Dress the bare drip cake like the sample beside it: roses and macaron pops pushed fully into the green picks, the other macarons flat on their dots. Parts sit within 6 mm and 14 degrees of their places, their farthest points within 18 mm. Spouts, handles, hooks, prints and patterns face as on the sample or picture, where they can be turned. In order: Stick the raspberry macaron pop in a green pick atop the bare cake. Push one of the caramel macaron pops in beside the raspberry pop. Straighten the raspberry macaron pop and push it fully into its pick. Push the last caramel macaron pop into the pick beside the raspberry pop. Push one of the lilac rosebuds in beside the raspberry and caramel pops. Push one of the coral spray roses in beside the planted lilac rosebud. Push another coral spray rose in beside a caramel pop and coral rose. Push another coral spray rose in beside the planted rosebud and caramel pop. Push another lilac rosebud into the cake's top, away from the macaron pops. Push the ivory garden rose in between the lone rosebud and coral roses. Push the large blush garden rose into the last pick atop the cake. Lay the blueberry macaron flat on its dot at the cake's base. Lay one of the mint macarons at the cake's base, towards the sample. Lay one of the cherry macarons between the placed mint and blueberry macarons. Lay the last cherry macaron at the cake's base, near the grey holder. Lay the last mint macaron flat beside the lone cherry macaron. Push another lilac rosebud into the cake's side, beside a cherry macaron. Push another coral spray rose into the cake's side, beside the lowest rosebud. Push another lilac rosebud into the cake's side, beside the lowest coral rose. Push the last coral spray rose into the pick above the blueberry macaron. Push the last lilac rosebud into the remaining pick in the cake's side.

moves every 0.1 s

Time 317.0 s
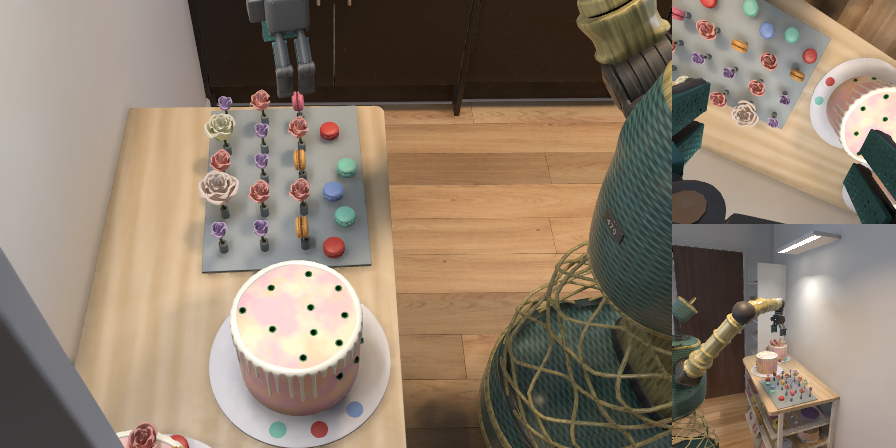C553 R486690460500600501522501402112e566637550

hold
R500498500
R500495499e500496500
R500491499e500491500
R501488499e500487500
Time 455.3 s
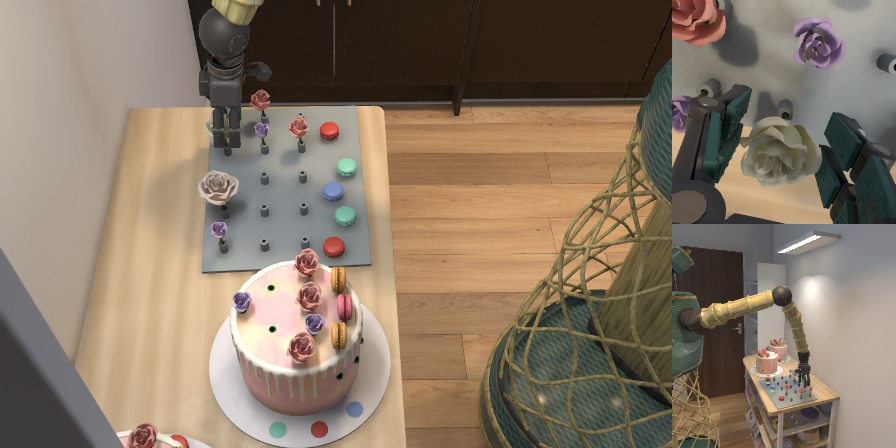C553 R449773511490600499506499400063e513615541

hold
hold
hold
hold
hold
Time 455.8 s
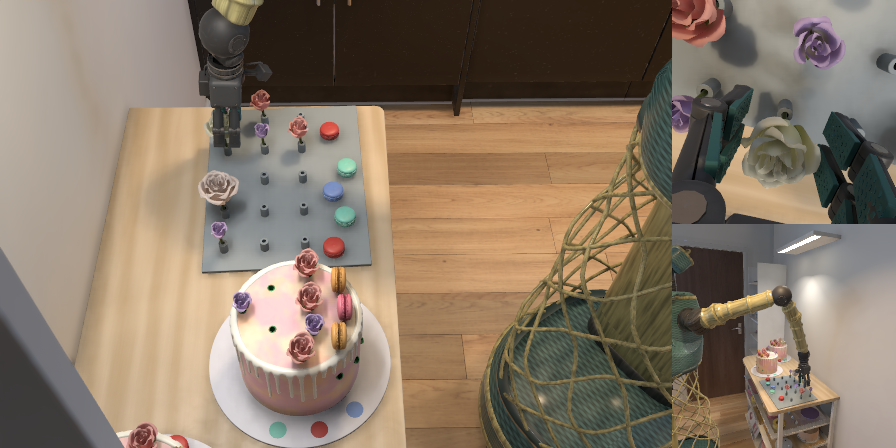C553 R449773511490600499506499400061e513615542

R500495499
R500489499
R500483499
R500480499
R500478499
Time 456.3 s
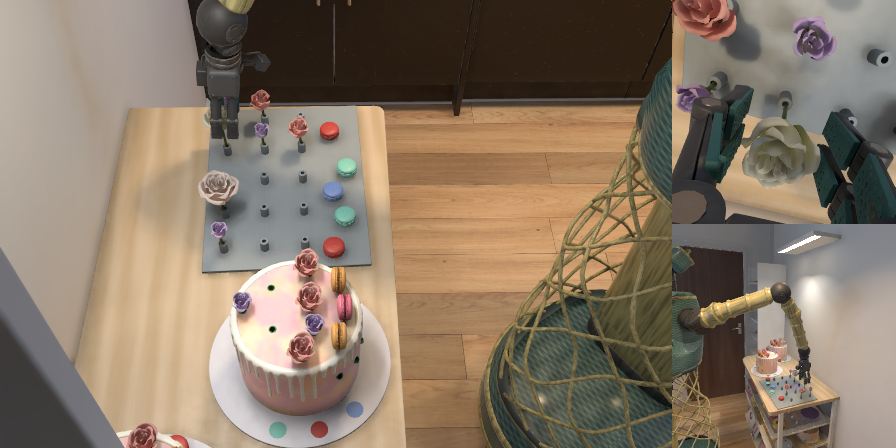C553 R449766511490600499506499400061e515611543

R500478497
R503480490e506486498
R510482481e503482489
R517483469e500476475
R522484459501500501500e498472464
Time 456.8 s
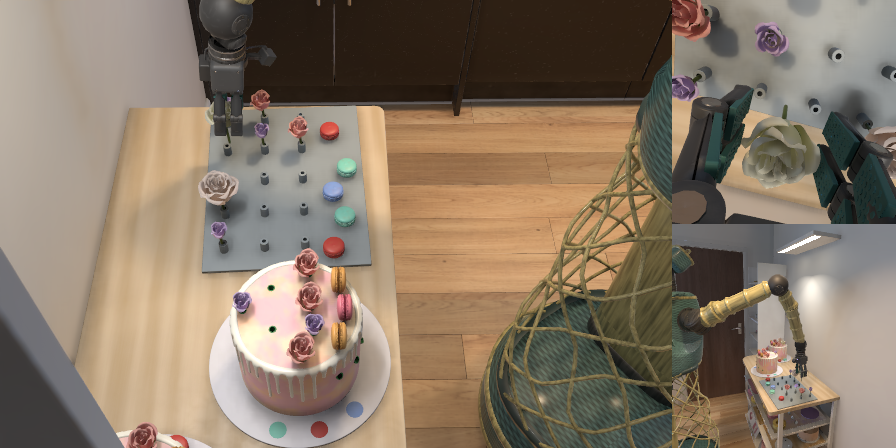C553 R454756501490599499506499400061e517600538

R524485455e498473459
R525483454500500501500e499474458
R526483454e501475458
R526484455500501500500e502477457
R524486457500501500500e504480457
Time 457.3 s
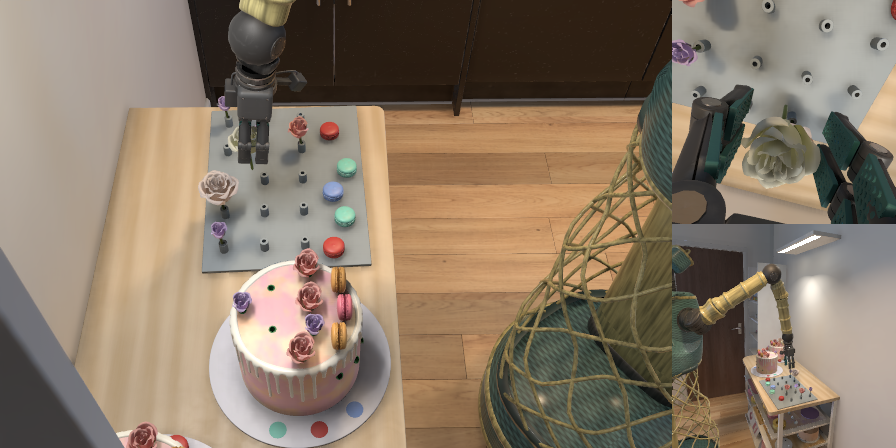C553 R468747476488599500505500400061e518585512

R523487457e506480457
R522487456499501500500e508481457
R522484455e510481457
R519483453500500501500e512484461
R516483452
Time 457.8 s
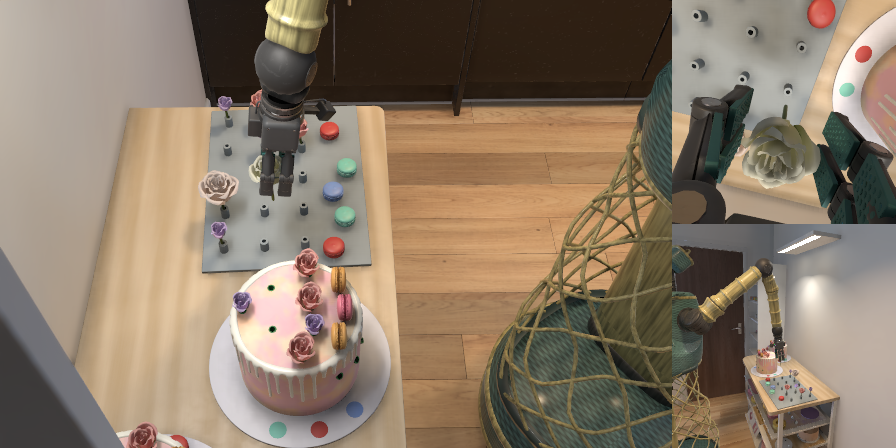C553 R479740452486599500504500400061e523574486

R512484452500500500500
R507484453500501500500
R504484452e508493476
R502483450500500501500e506496480
R499483450e505497481
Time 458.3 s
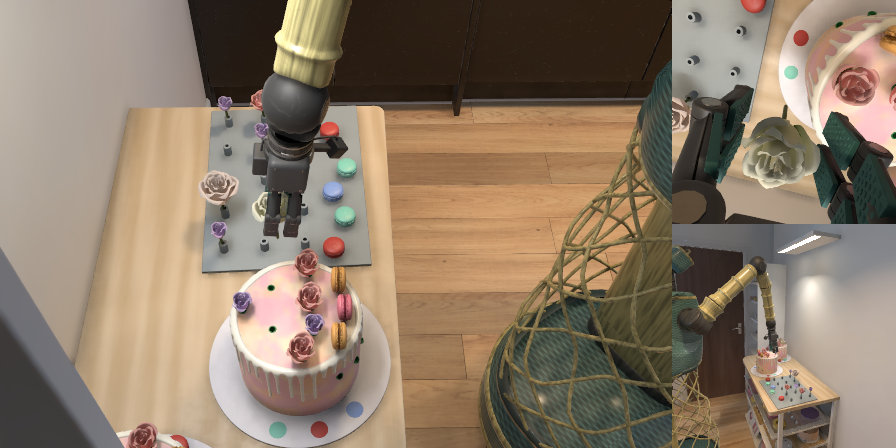C553 R482731425485599500503501400061e528569470

R498484452499501501500e504499482
R497486455e504500482
R498490462e502502483
R499500477e499505486
R499508492e497507490
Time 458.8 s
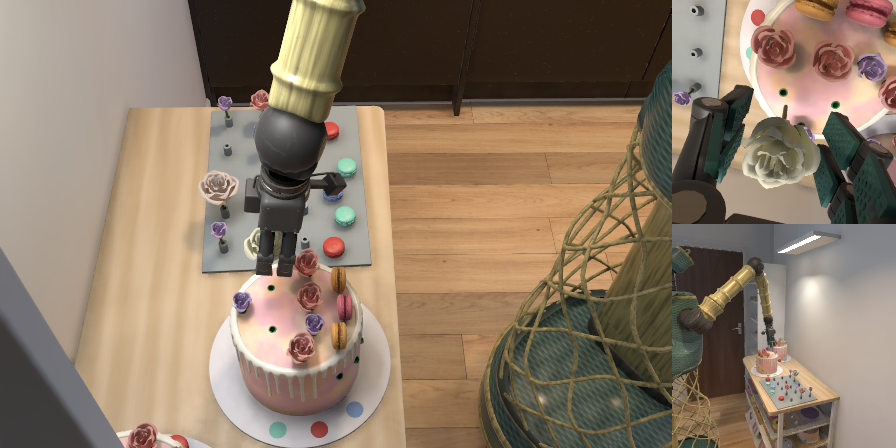C553 R481727406484599500502500400061e530570460

R500508500e497505496
Re499501499
R501500500
hold
hold
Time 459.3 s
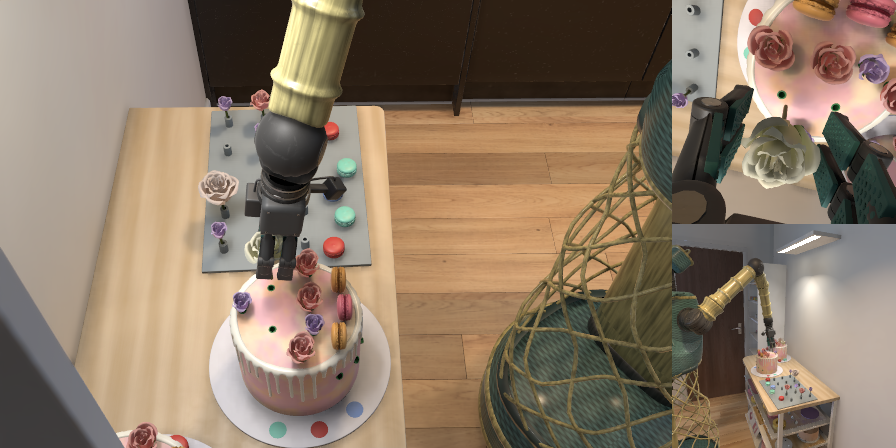C553 R481729406484599500502500400061e529571459

hold
R500500502
R500500502
hold
hold
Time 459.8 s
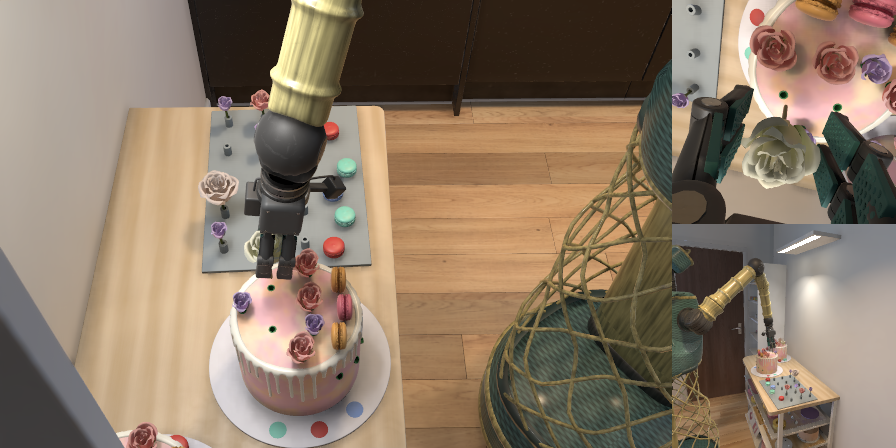C553 R481729407484599499502500400061e529571459

R499508501502501500500
R498515501503501499500
R499517500503500499500e492513491
R499515500
R500512501
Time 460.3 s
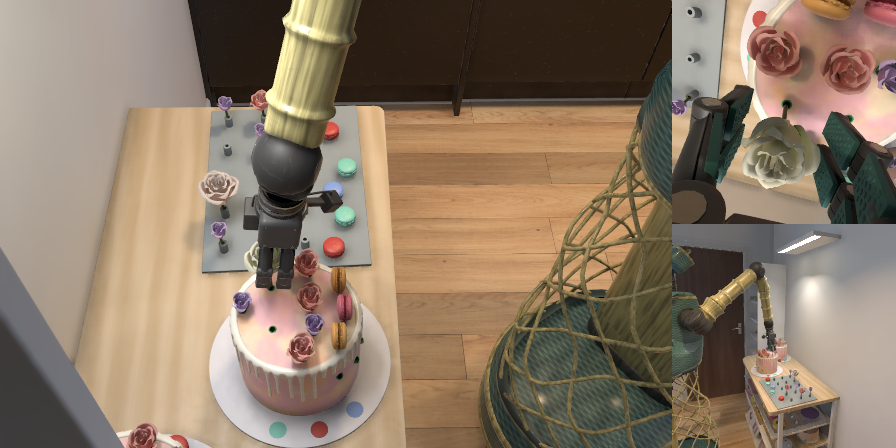C553 R480737407486599503502504400061e526576454

R501509500
R501507500
R501506500
R500504500
hold
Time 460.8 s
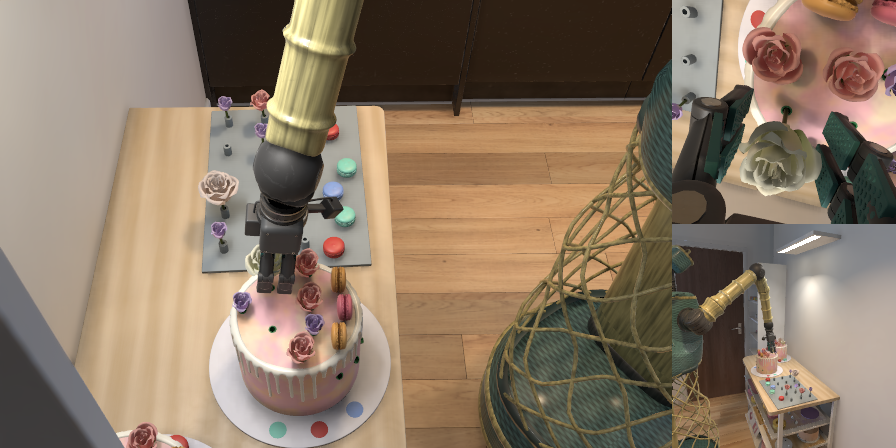C553 R480740407485599503502504400061e526578452

hold
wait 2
R500499499
hold
R501499499
hold
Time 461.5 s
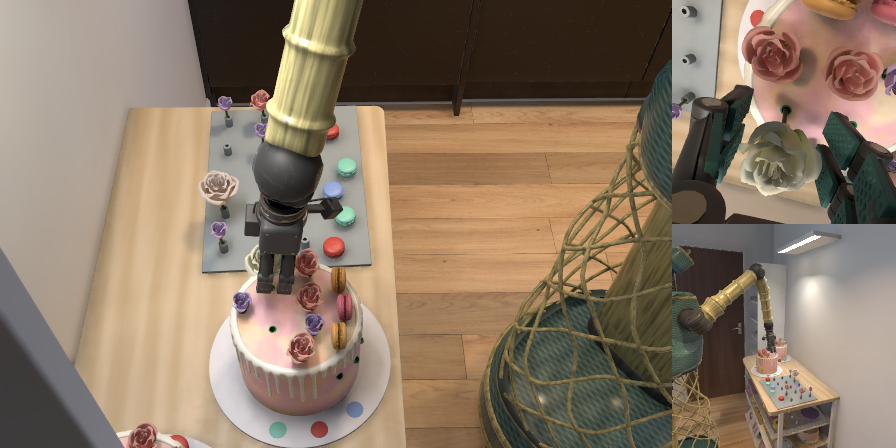C553 R480740407485599503502504400061e526578452

hold
hold
R500499500500500500506
hold
hold
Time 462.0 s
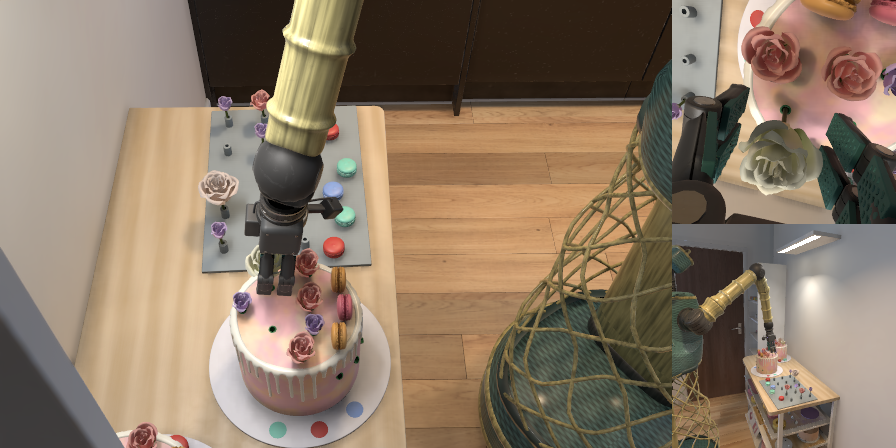C553 R480739407485599503502503400067e526578452

hold
R500496500500500499500
R501489500499500498500
R501484500499500497500
R501482500499500496500
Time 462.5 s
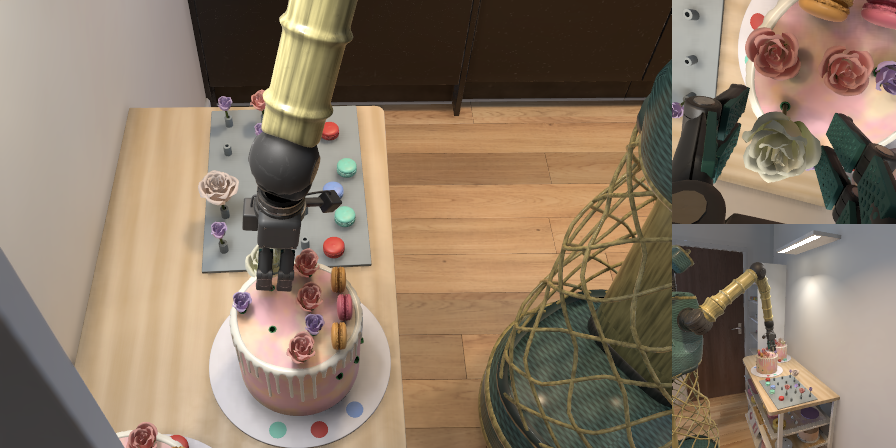C553 R480735407488599502502503400067e525577457

R497481499499500494500
R489480500499501491500e483510546
R488484500498501492500
R494492501
R500498500500500499500
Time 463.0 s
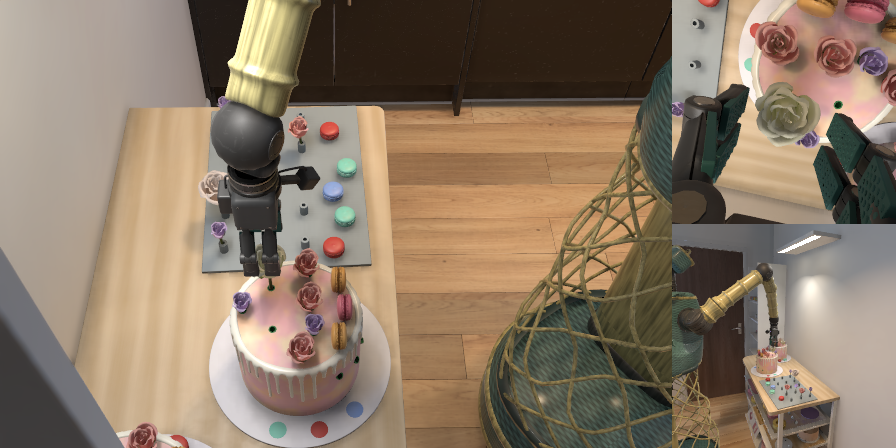C553 R476727407499600500501500400067e519579474

hold
R502499498500500500460
R500500500500500500460
R499501501500500500460
R500500500500500500460
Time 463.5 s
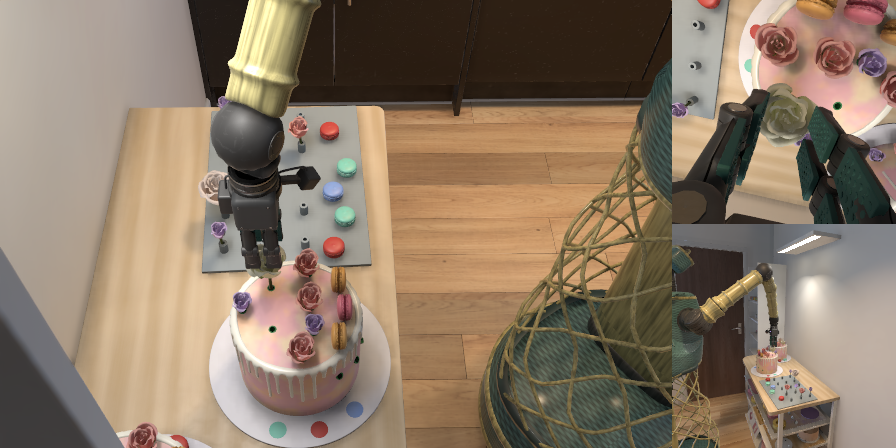C553 R477727407500600500501500400036e519580474

R501499499500500500480
hold
hold
R500500500
R500505500
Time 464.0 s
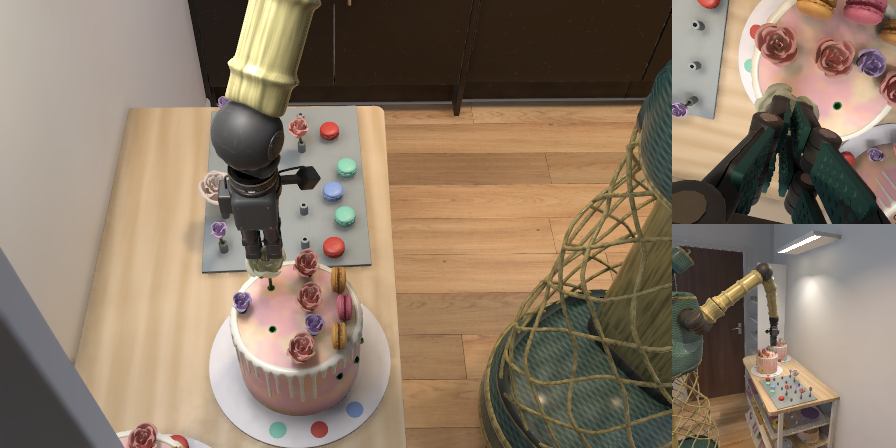C553 R477727407500600500501500400005e519580475

R501513499
R501518499
R500521500
R500521501
R500517500e493511497
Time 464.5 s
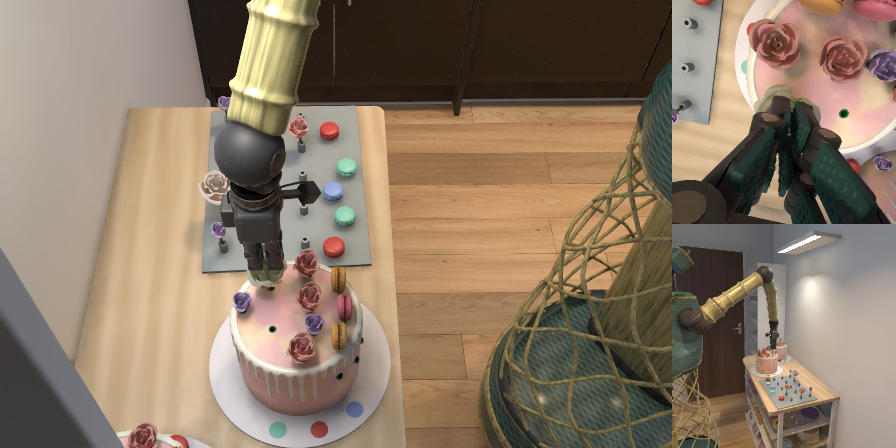C553 R477734407500600500501500400004e517584470

R501511500e495508499
R501506501e497504499
hold
R500504500
hold
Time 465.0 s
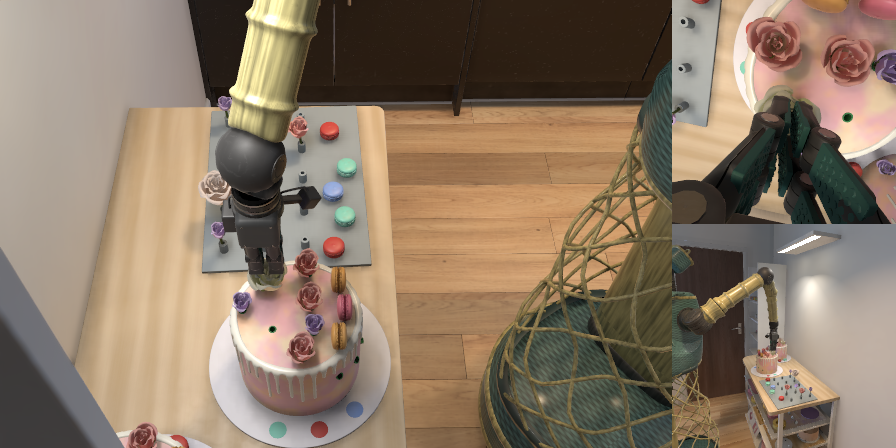C553 R477737407500600501501501400004e516585470

R500500500500500500512
R500492500
R500484501500501500500
R499477504500504500500
R496481511501509501540
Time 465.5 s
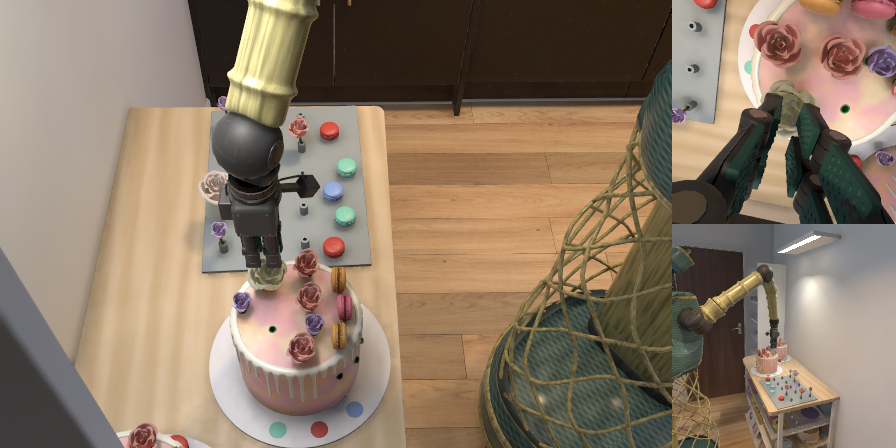C553 R476730408499600501497501400019e518582473

R491491522502514501540
R487503530502517501540e502496507
R483510535502518502537e499501507
R483515538502518502500e497503503
R484517539502518501500
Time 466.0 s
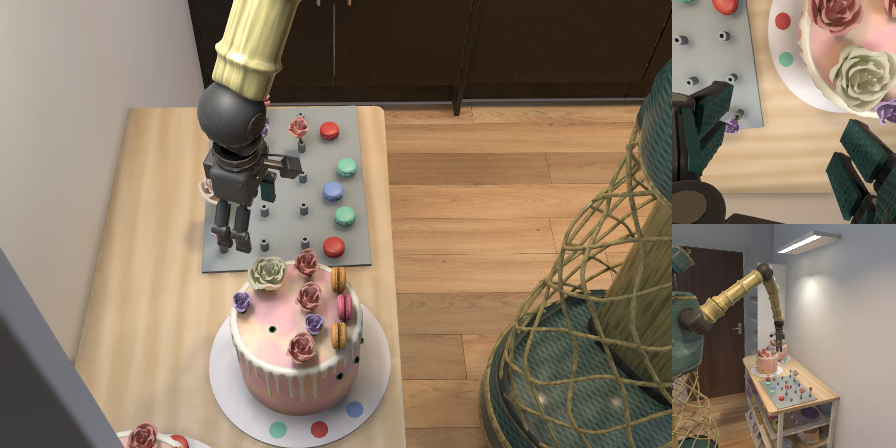C553 R469733424498600504468503405088e519580476

R484518538503518502500
R484518538503518502500
R483518538503518502500
R483518539503518502500e492512503
R484518539502518502500e491513505
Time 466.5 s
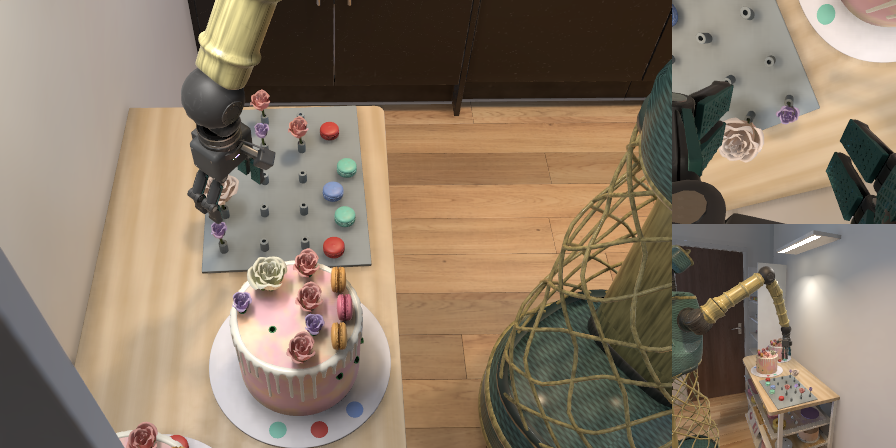C553 R459743445497600509438505422088e515585476

R484518539502518502500e491513504
R484518537503517502500
R486518533503515502500
R490516524502511501500
R496514513501505501500
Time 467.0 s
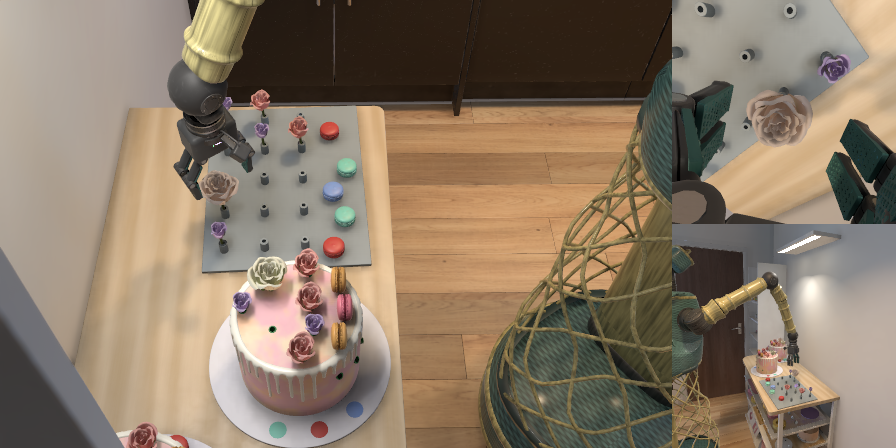C553 R451753465498599514417506444088e510593478

R500510504
R501504500
hold
hold
hold
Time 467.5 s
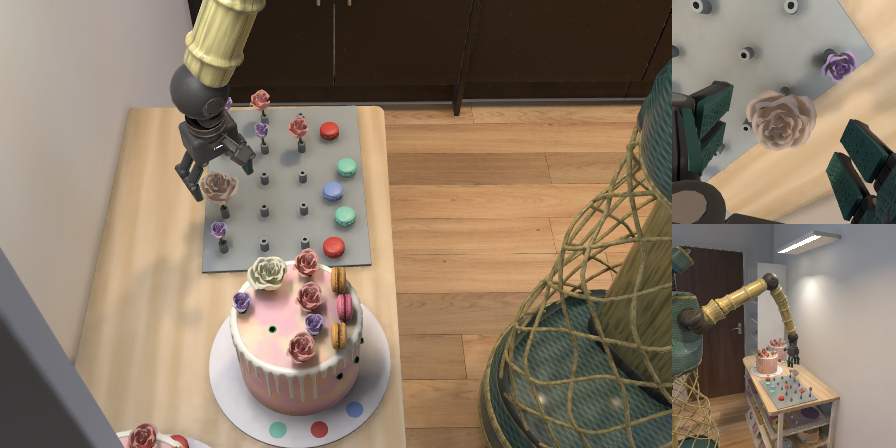C553 R451755465497599514417505444088e509595477

R500504500500500501500
R500510500500500502500
R501518501501501503500
R501524503501501503500
R500526503e492519490
